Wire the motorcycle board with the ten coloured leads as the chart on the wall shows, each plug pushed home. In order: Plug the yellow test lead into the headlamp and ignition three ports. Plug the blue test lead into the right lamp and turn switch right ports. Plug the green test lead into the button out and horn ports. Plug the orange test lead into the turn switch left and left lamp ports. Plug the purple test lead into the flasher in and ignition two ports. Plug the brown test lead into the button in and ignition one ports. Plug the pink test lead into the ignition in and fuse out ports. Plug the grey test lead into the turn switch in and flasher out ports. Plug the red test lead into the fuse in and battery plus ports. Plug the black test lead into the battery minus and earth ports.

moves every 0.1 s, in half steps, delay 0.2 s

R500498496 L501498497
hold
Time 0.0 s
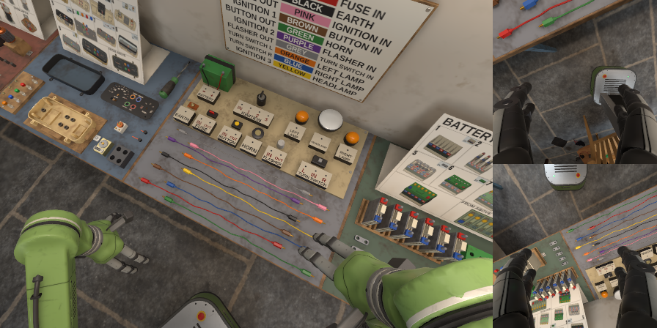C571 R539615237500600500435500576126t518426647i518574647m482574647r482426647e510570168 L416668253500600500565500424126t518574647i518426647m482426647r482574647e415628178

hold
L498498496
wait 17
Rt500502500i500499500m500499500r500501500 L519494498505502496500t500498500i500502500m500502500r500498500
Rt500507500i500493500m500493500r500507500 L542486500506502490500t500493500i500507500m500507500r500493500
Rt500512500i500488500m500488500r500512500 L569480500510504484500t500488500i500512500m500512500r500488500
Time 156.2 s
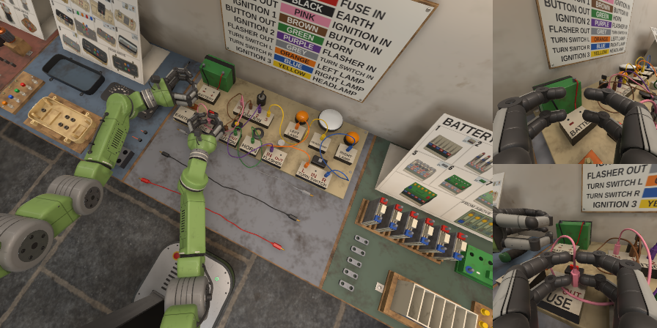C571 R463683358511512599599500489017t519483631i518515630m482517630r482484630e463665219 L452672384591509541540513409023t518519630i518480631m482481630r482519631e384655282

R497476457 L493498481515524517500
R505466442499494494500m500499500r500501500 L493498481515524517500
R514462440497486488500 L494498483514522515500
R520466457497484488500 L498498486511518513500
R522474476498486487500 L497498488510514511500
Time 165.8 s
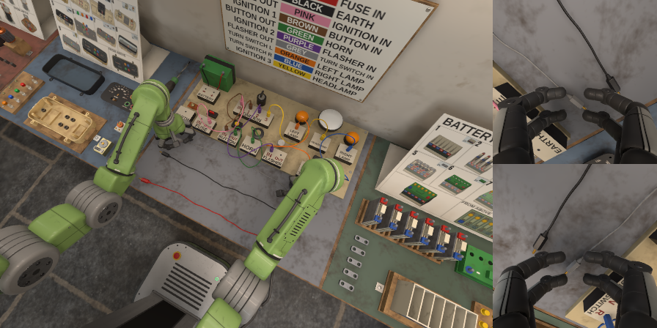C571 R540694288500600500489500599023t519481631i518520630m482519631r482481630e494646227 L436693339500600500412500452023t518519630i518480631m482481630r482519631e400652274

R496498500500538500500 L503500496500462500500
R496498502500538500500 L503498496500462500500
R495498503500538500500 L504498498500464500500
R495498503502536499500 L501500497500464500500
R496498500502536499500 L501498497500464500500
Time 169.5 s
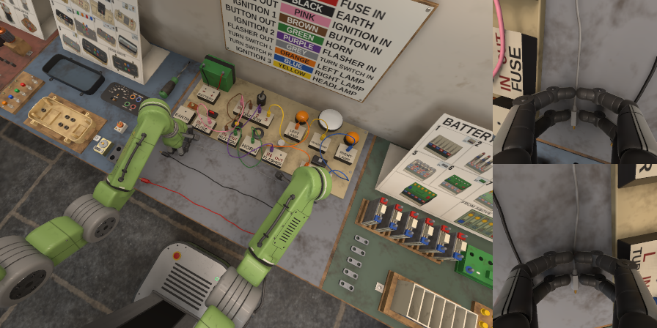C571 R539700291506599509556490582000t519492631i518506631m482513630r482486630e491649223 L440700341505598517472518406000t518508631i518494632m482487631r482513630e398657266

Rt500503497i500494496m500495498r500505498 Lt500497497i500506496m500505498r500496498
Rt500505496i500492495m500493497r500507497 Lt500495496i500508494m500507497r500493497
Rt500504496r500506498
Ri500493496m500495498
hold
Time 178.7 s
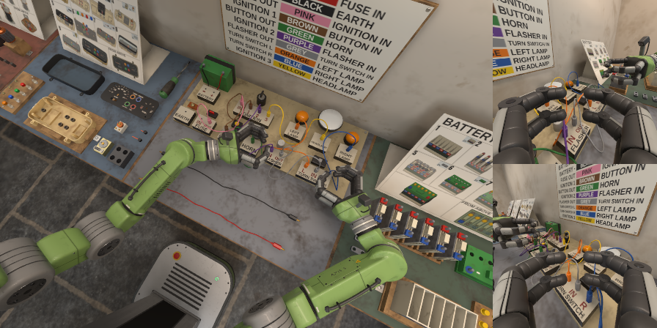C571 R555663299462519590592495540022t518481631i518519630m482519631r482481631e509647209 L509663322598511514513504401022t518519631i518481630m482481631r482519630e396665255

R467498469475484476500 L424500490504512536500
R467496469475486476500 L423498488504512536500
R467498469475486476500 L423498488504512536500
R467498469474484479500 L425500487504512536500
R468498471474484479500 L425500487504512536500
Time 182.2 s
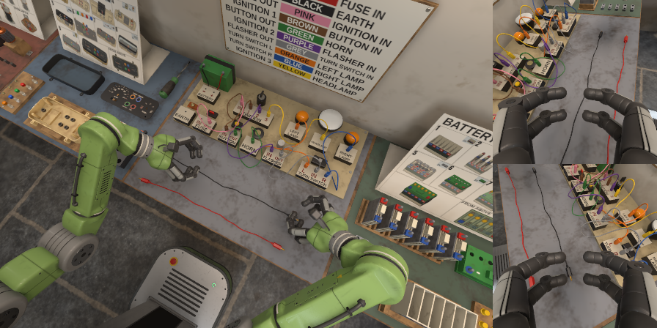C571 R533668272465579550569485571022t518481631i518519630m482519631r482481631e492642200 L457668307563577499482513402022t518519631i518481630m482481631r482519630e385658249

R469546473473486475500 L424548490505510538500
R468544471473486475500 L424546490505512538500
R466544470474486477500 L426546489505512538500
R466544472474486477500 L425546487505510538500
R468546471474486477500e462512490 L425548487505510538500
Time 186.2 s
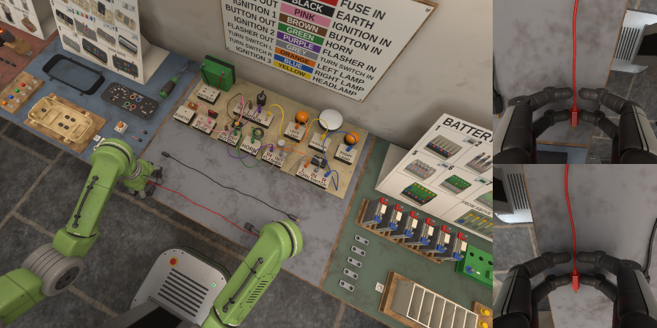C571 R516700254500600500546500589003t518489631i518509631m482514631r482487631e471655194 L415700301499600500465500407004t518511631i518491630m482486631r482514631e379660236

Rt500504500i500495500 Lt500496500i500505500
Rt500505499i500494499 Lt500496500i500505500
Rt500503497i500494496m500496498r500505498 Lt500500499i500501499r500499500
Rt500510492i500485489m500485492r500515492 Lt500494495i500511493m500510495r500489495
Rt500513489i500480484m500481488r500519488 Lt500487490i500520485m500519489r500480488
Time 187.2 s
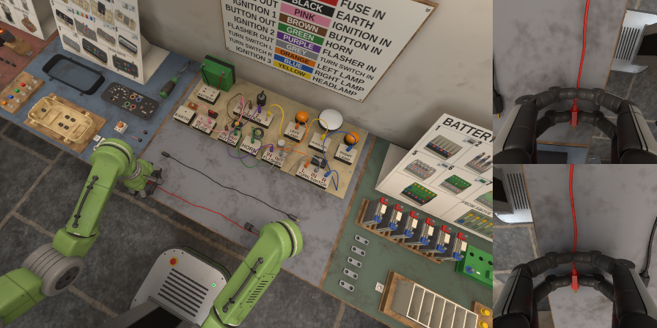C571 R516700254500600500546500589000t518492631i518505630m482511629r482488629e471655194 L415700301499600500465500406000t518508630i518496630m482488629r482511629e379660236

Rt500507495i500489493m500491496r500509496 Lt500489493i500516489m500515492r500486492
Rt500506496i500491495m500494497r500507497 Lt500488492i500517488r500485491
Rt500505497m500494498r500506498 Li500518487m500516490r500484490
R498492501501500502500t500504498i500494497m500496499r500504499 L500490500t500487491m500517490r500483490
R496476502 L502472504501498497500i500519486r500482489
R491460513505502506500t500504497i500493496r500505498e502492504 L510458515502494490500i500520485m500518489e503470510
R480454532512504512500t500505496i500492495m500495497r500506497 L518456533504490480500t500486490m500519488r500481488
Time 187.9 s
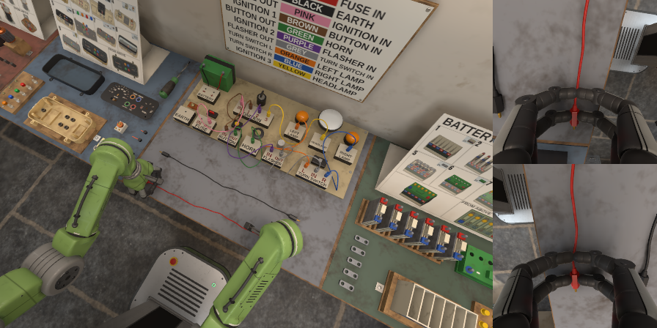C571 R516698254499600500546500589000t518492632i518505631m482511630r482488630e471654194 L415698302500600500465500406000t518507631i518496630m482489629r482511629e380658237

R470456552518508518500t500506496m500494497r500507497 L525462548506486475500i500521484m500520487r500480487
R461466563521510521500i500491494m500493496r500507496 L530470559508482470500t500486490i500521484r500479486
R460470570525510524500t500507496i500490494m500492496r500508496 L535474563509480467500t500485489i500522483m500521486
R459472571526510525500t500507495i500489493r500509495 L535478563508480465500i500523482m500522485r500478485
R456472570526512525500t500508495i500488493m500491495r500510495 L535476563510480464500t501484488i500524481r500477484
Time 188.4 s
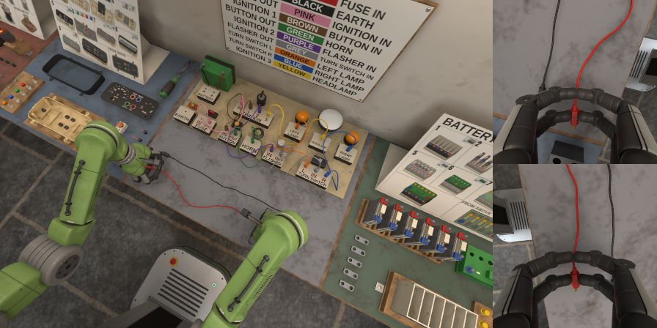C571 R508688268485598516552494585000t519492631i518505631m482511630r482488630e474650198 L423689315522597506479511403000t518506630i518496630m482489629r482511630e381655244

R456472570525512524500t500508494i500488492m500490494 L535476563510480464500m500523484
R456472570526510525500t500509494i500487492m500489494r500511494 L534476561510480464500i500524480r500477483
R458474569527510525500i500486491m500488493r500512493 L534478561510480466500
R456474570527510525500r500513493 L535480563510480466500t499484488
R457472572527512525500t500510493i500485490m500487492r500514492 L537480562510480464500
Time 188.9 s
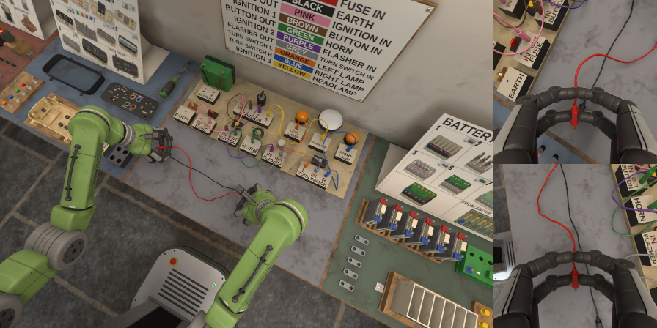C571 R496681287467586538562490578000t519492631i518505631m482511630r482488630e476649202 L432683332548586519501521402000t519506630i518496630m482489629r482511630e381656251

R456472570526512525500t500511492i500484489m500486491 L537478562510480464500
R458474569526512525500i500483488m500485491r500515491 L536478561510480464500
R456474570526510523500t500512492r500516491 L536478561510480464500
R457472572526512523500t500512491i500482487m500484490r500517490 L536480561508478465500
R456472570527512525500t500513491i500481487m500483489r500517489 L537480562509478467500
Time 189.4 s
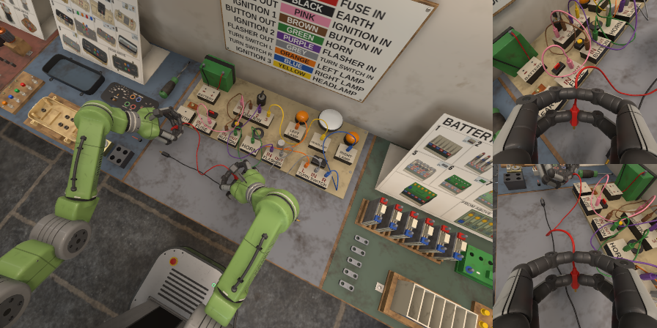C571 R485674307455567559572489569000t519493631i518505631m482511630r482488630e476651205 L443677349567566534525523406000t518506630i518496630m482489629r482511630e381657256

R458474569527512525500i500480486m500482489r500518489 L538482561510480466500
R458474569527512525500t500514490i500480485m500482488r500519488 L537486560510480464500
R457472572526512523500i500479484m500481487r500520487 L539490559510478464500
R457474572526512523500t500515489m500480487 L540490561510478464500
R456474570527512525500i500478483m500479486r500521486 L540490561510480466500
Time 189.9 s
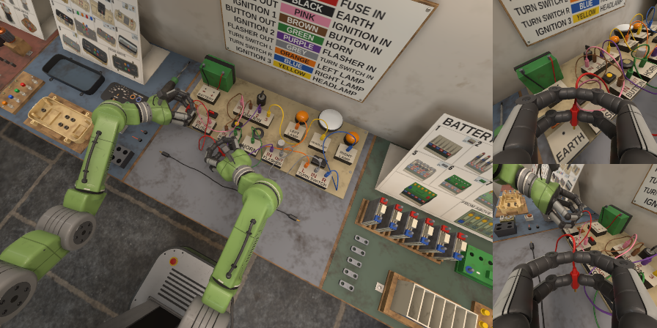C571 R472665328449539577581492558000t518493631i518504631m482511630r482488630e474653209 L454672368576539553550517415000t518506630i518496630m482489629r482511630e384657261

R456472570527512525500t500516488i500477482r500522485 L539490559509480467500
R454474571525512524500i500476481m500478485 L539492559508478465500r500476483
R457482567524512522500t500517487i500476480m500477484r500523484 L538498557509480467500
R463496558523510520500i500475479r500524483 L534508552508482470500
R474514539516508515500t500517486i500474479m500476483 L525522539505484478500
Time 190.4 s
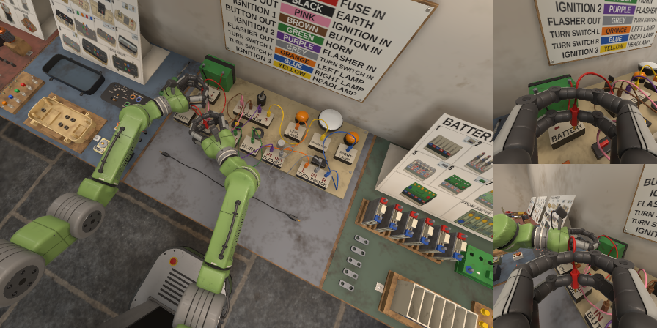C571 R462659346451513586587498550000t518493631i518505631m482511630r482488630e471655217 L463670384574515566566506425000t518507631i518496631m482489629r482511630e390655270

R487528519508506507500 L513536518503490488500t501483487e520496524
R495528503 L506536504
R498514496 L504520498
L504502498
L502502495
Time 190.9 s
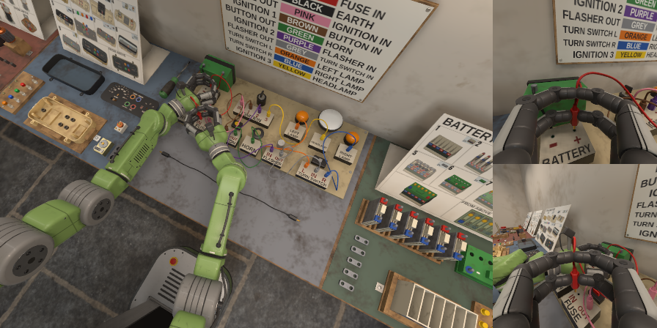C571 R458664351454504589589501546000t518493631i518505631m482511630r482488630e470657220 L466677390570505571571500430000t518507631i518496631m482489629r482511630e394654276

L501500497
hold
hold
L500498496
R498498496
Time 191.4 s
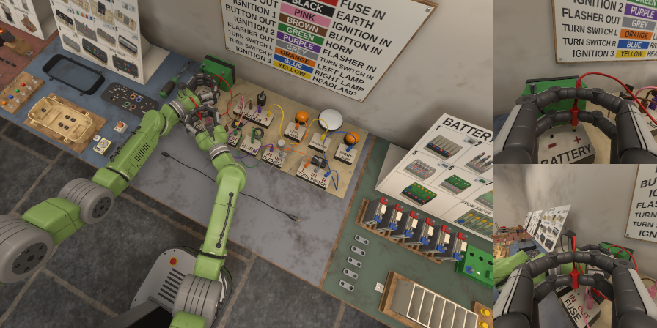C571 R458664351454504589589501546000t518493631i518505631m482511630r482488630e470657220 L467678390570505571571500430000t518507631i518496631m482489629r482511630e394653276

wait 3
R501498497
L500494496
hold
R500498496t500518486i500474478 Li500525479
hold
R501498497
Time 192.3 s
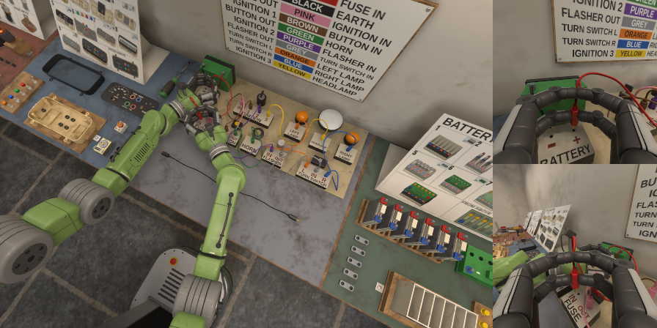C571 R458664351454504589589500546000t518493631i518505631m482511630r482488630e470657220 L467677390570505571571501430000t518507631i518496631m482489629r482511630e394653276

Rr500525482
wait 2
L498498496
L499500498
L499502498
L501506497
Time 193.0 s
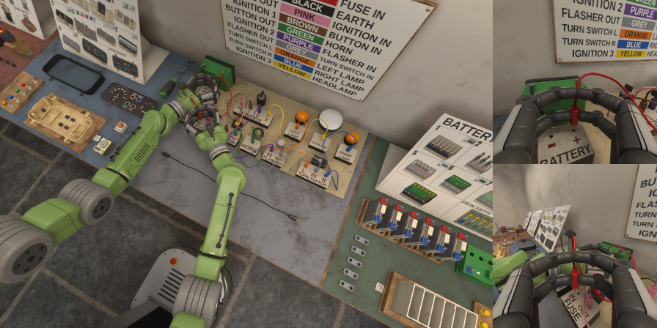C571 R458664351454504589589500546000t518493631i518505631m482511630r482488630e470657220 L467677390570505571571500430000t518507631i518496631m482489629r482511630e394653276

L498508496
L497506495
hold
hold
Lm500524483
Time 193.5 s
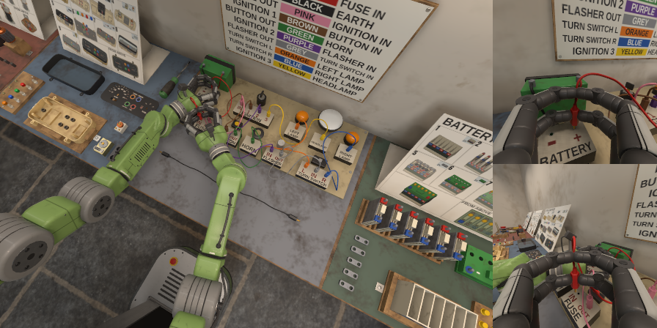C571 R458664351454504589589500546000t518493631i518505631m482511630r482488630e470657220 L467679390570505571571501430000t518507631i518496631m482489629r482511630e394653277

hold
hold
hold
hold
hold
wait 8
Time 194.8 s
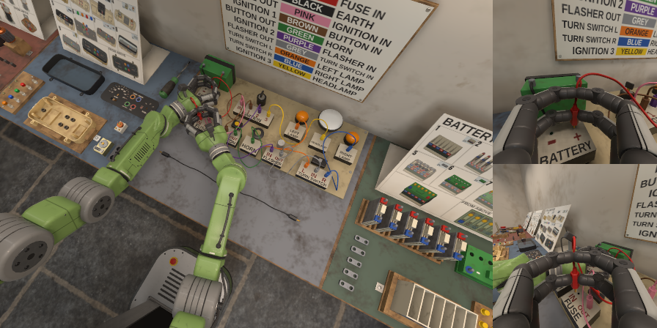C571 R458664351454504589589500546000t518493631i518505631m482511630r482488630e470657220 L467679390570505571571501430000t518507631i518496631m482489630r482511630e394653277

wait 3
L497506495
L497512493
L496518491
L496524491
L497524493
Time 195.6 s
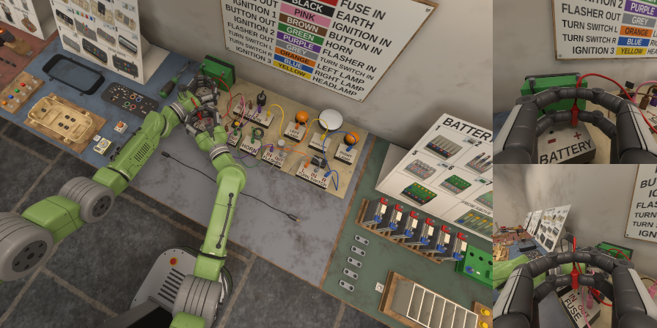C571 R458664351454504589589500546000t518493631i518505631m482511630r482488630e470657220 L467680390570504571571501430000t518507631i518496631m482489630r482511631e395652277

L496526491
L496528491
hold
Lr500476481
hold
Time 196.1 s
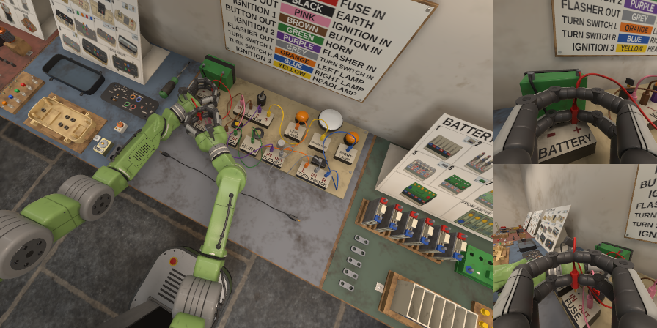C571 R458664351454504589589500546000t518493631i518505631m482511630r482488630e470657220 L466682390570504571571501430000t518507631i518496631m482489630r482511631e395651279

hold
L497510495498500501500t500485488i500523481m500522484r500478483
L500500496500500500500t500495494i500509491m500511492r500489491
L500498496t500508500i500492498m500497499r500503498
Lt500512500i500485500m500492501r500508500
Lt500513501i500484500m500491501r500509501
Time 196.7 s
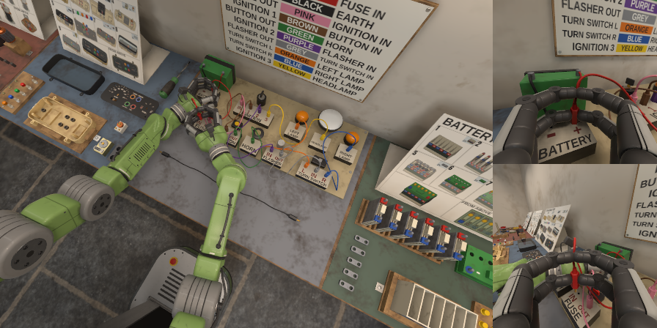C571 R458664351454504589589501546000t518493631i518505631m482511630r482488630e470657220 L467682390570504571571501430000t518508630i518494630m482488629r482511630e395652278

L497492493t500508500i500489501
L484484481t500502500i500496501m500497501r500503501
R497496499 L468474471t500499500
R490496516 L449458471i500501500m500501500
R481498538502500499500 L430448485i500501500
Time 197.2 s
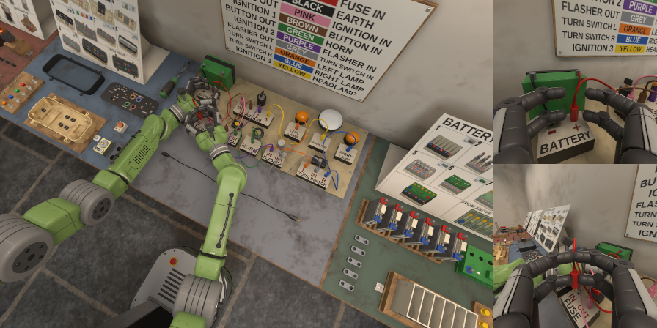C571 R458664351454504589589501546000t518493631i518505631m482511630r482488630e470657220 L464680387570504571571501430024t518520631i518480631m482480631r482520631e392657273

R470510563 L414460510
R466522576 L407478533
R470528563500500500500 L421490538
R481530540 L440494529
R492534515 L470494512
